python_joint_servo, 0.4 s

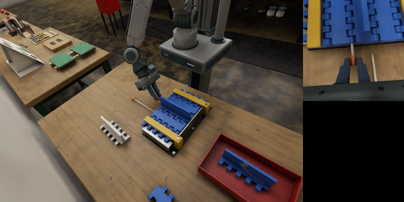R joints -18 34 -11 117 58 44 46, 495 183 56, -4 51 -86, 100 8 1, 13. Torso joints 544. Base. Camera 819 591 591, -39 -56 -73, -72 68 -14
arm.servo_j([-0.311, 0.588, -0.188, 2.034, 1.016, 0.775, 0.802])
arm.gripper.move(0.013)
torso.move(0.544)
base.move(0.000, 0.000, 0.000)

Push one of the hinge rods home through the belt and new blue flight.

arm.servo_j([-0.354, 0.592, -0.160, 2.026, 1.042, 0.744, 0.841])
arm.gripper.move(0.000)
